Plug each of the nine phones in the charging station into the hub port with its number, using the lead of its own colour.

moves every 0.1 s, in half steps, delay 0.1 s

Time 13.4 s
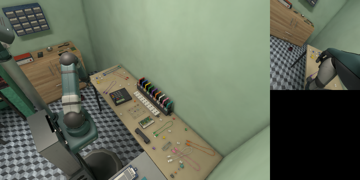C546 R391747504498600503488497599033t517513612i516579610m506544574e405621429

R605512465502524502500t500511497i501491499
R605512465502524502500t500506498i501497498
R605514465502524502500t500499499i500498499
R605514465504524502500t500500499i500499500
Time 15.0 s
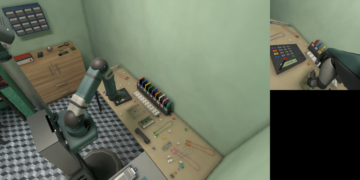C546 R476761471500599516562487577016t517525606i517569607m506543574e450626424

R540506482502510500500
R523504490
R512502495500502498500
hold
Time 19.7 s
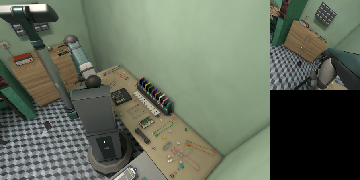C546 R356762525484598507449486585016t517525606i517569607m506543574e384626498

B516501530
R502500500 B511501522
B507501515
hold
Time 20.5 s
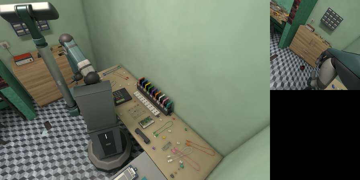C546 R345762526483598505441486580016t517525606i517569607m506543574e376626501

R502500504 B512501460
B515500452
B517500443
B519500436
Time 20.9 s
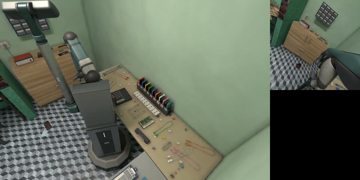C546 R356762541484598507451486586016t517525606i517569607m506543574e384626515

R502500502500500500500 B521500429
B522499422
B524499416
B525498413
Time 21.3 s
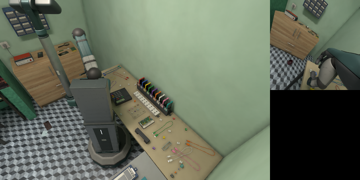C546 R373762560486599510466486593016t517525606i517569607m506543574e394626527

B526498410
B526498409
B527498409
B527497409
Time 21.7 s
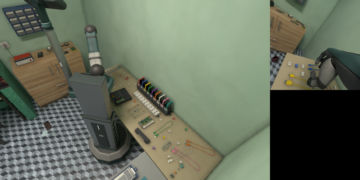C546 R401762580489599513490486598016t517525606i517569607m506543574e414626543

B526497411
B525497416
B523497422
B522498427
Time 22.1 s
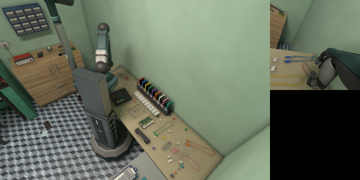C546 R435762593492599515515486598016t517525606i517569607m506543574e439626554

B521498433
B519498440
R500500500 B517498447
B514498456
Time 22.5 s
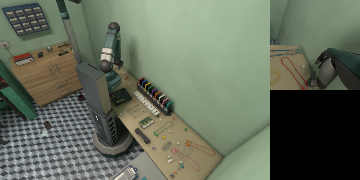C546 R464762597495599517534486593016t517525606i517569607m506543574e460626558

B511498465
B508499475
R498498498 B506499484
B503499492
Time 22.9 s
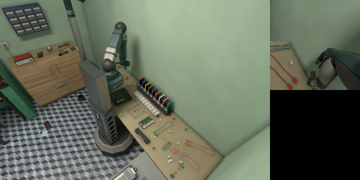C546 R481762596497598517544486589016t517525606i517569607m506543574e472626558

R498500500
hold
hold
hold
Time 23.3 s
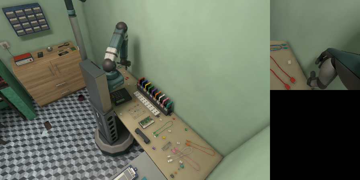C546 R483762596497598517545486588016t517525606i517569607m506543574e474626558

R498502504500498500500 B500500500
R490512521497490494500
R480524542495480488500
R471538565494470485500
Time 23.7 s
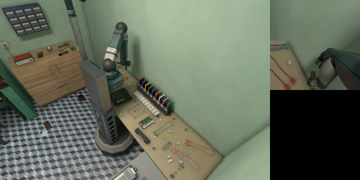C546 R482763598498599516542486590016t517525606i517569607m506543574e473627559

R464544580494464481500
R459548585494462481500
R457548585494464481500
R457548585496464478500
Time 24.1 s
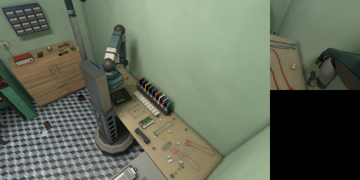C546 R475772614508599512517487598016t517525606i517569607m506543574e467637567

R457548587498464478500
R457548587498466478500
R457548585496466478500
R457550585498466478500
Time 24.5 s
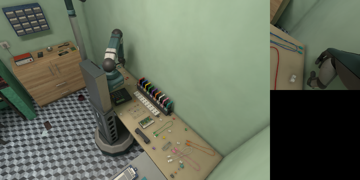C546 R467783633521597512488490599016t517525606i517569607m506543574e460649574

R459548585498468480500
R462544576498470482500
R467538566500474484500
R473528549501482488500
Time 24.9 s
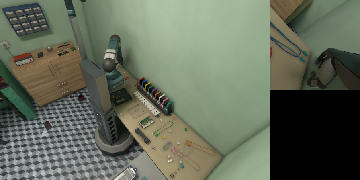C546 R460794651533593516463497593016t517525606i517569607m506543574e454665578

R481518532501488492500
R490508517502494496500
R495504507500496498500
hold
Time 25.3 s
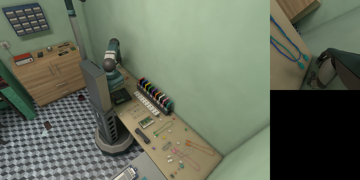C546 R456798659537591519454500589016t517525606i517569607m506543574e452674579

R498500500
hold
hold
R500500500
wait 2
R483518512500498500500
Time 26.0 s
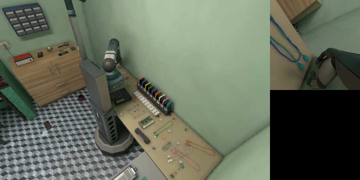C546 R455798660537591519453500588016t517525606i517569607m506543574e451674579

R466536522502494500500
R464538522502494500500
R472532517500496500500
R483526510
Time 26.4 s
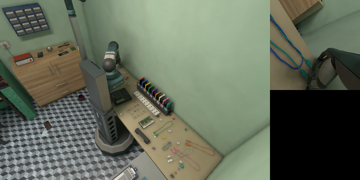C546 R450804664537591521450500587016t517525606i517569607m506543574e449682579

R491522507500498500500
R489512509
R485504512502498500500
R483502514502498500500
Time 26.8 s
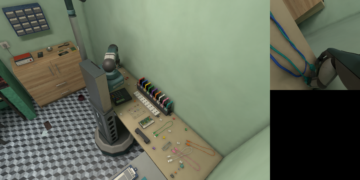C546 R447809666536591521449501586016t516525606i517569607m506543574e447689578

R485504514500498500500
R491504507t501499500
hold
hold
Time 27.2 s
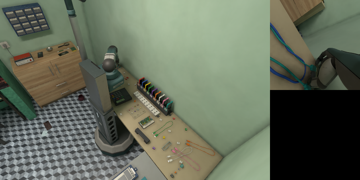C546 R445810668536591522448500585016t516525606i517569607m506543574e446692578

R500500500
hold
Rt501500501
R500500500500502502500t500505500i500496500
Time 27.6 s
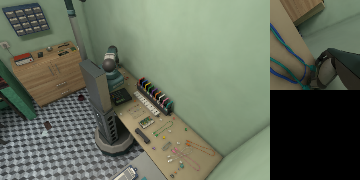C546 R444810668536591522448500585017t517524606i517569607m506543574e446692578

R500500500497512510500t500505500
R502500500492524521500t500503500i500498501
R502500500491530525500t500504498i500496498m500500499
R502500500491534527500t501510496i502491496m500500497
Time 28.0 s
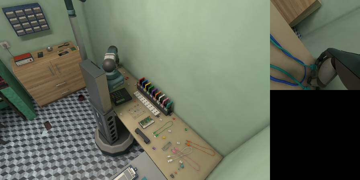C546 R444810668528595515459498591011t517528606i517566608m506543574e447693578

R502500500491536527500t501509496
R502500500491534527500t501504499i501496499m500500497
R502500500492530523500i500498500m500500497
R502500500494522517500t500500501i500499501m500500497
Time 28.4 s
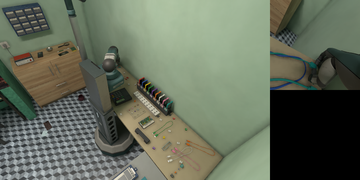C546 R444810668513599504481499598004t518533605i519561606m506543571e448694578

R500500500497512508500t500501500m500500497
Ri500498500m500500497
Rt500501500i500498500
Rm500501499
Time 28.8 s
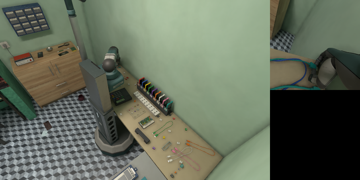C546 R444810668505600500492500600005t518533606i518562607m506543567e448694578

Rt500502499i500497499m500501501
R502504500t500506498i501494498
R502508500t501510496i502491496m500500499
Rt501512494i502490495m500500498
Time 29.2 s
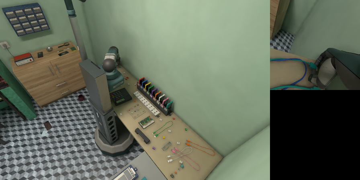C546 R444810668505600501491500600005t518533606i518561607m506544567e448694577

R500508498t501513493i502488494m500500497
Rt501514493i502487493
Rt502515493i503485492m500501498
hold
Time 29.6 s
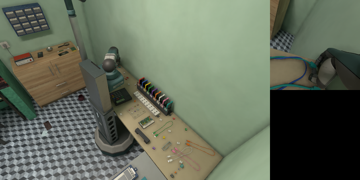C546 R444810668505600501491499600003t518535605i518560607m506544564e448695577

Rt501514493
hold
R502506498
R502498498
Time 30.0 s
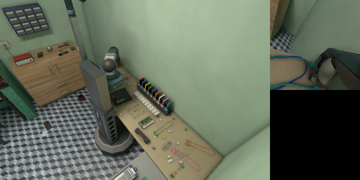C546 R444810668505600501491499600003t519535604i518560607m506545563e448695577

R502490498
R502480500
R500478500
R500486500
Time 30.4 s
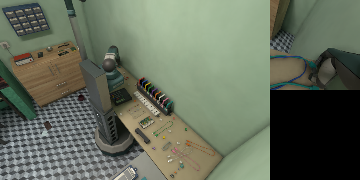C546 R444808668505600501491500600003t519535605i518560607m506545563e448692578

hold
hold
R500494496
R501484492
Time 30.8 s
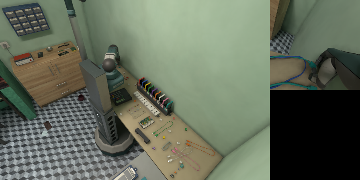C546 R444807668505600500491500600003t519535605i518561607m506545563e448690578

R501470486
R502460480
R501450474
R501442472
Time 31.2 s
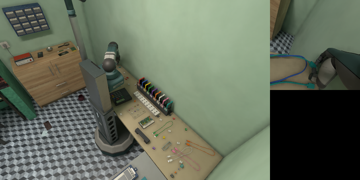C546 R444801665505600501491500600003t519535605i518561607m506545563e448681579

R501438474
R501438474t500513494i503484490m500500499
R501438476
R499436476
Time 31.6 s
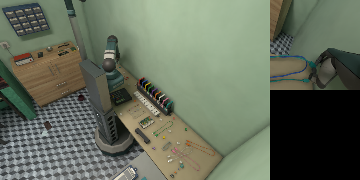C546 R444786658505600501491500600003t519535605i520560608m506545563e448660578

R500436478
R500436480
R500436480
R500436480
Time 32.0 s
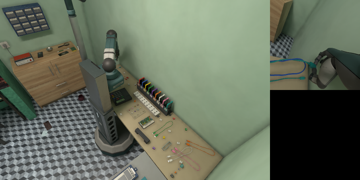C546 R444774654505600501491500600002t518535605i521560608m506545562e448649574

R500436478
R500436478
R500436480
R500436480
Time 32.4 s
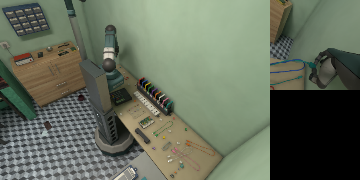C546 R444760649505600501491500600002t518535605i521560608m506545562e448636569

R500438480
R500440482
R500450484
R501460488t503513494i501484489
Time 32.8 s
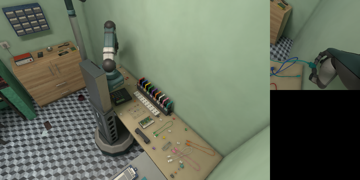C546 R444746645505600501491500600002t517535605i521560608m506545562e448624561

R499474492
R500484496
hold
hold
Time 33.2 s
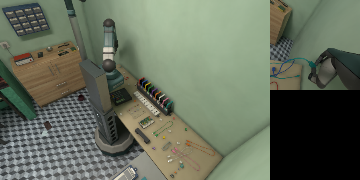C546 R444740643505600501491500600003t520535605i518560607m506545562e448620557

hold
hold
hold
hold
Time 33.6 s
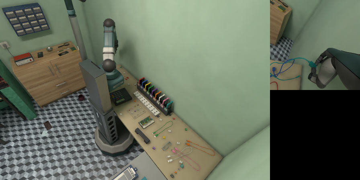C546 R444740643505600500491500600003t520535605i518560607m506545562e448620557

hold
hold
hold
hold
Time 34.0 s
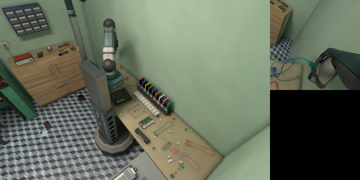C546 R444740643505600500491500600003t520535605i518560607m506545562e448620557

Rt500513495
hold
hold
hold
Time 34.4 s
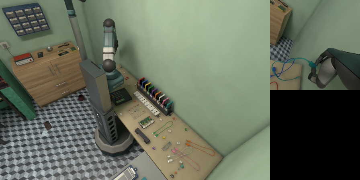C546 R444740643505600500491500600003t520535605i518560607m506545562e448620557

hold
R500494498
R502486498
R502474496
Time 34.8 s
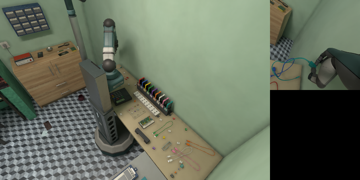C546 R444739643505600500491500600003t520535606i518560607m506545562e448619557

R503464494
R503456492t499513494i504484489
R503450492
R503446492
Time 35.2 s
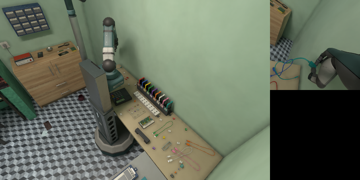C546 R444732642505600501491500600003t520535606i518560607m506545562e449615552

R503446494500502500500
R503448494
R503448492
R503446492
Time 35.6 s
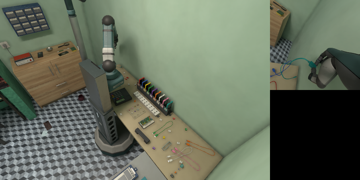C546 R445720640505600501492500600003t519535605i518560607m506545562e449609545

R503446494
R503448494
R501448494
R501446494
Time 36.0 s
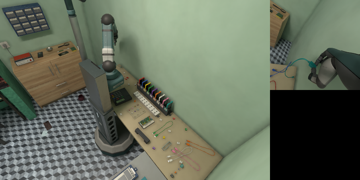C546 R446709639506600501492500600003t519535605i518560607m506545562e449604538

R501446494
R501448494
R502448496
R502448496498502500500
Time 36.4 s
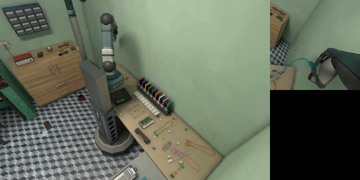C546 R446697637506600501492500600003t519535605i518560607m506545562e449601532

R501446494
R501448494
R502450496500500500500
R502456496t499513495i504484488
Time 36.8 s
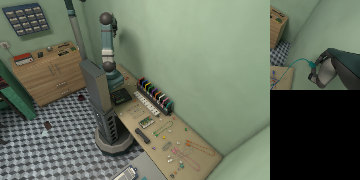C546 R446686636505600500493500600003t519535605i518560607m506545562e449598526

R500466496
R500476498
R500486500
R500494500
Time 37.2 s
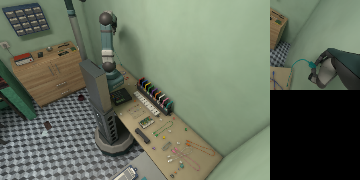C546 R446678635505600500493500600003t519535606i518560607m506545562e449597523

hold
hold
hold
hold
